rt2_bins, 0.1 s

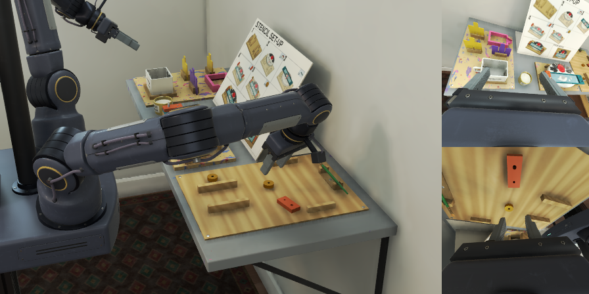R 534 -208 84, -19 45 -87, -92 -40 0, 42. L 326 471 188, 78 -23 -58, -11 -96 24, 110. Base. Camera 42 -1453 838, 25 85 -47, 96 -29 -1

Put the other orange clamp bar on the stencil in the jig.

0 133 114 121 130 129 121 158 128 128 128 128 128 128 0 128 128 128
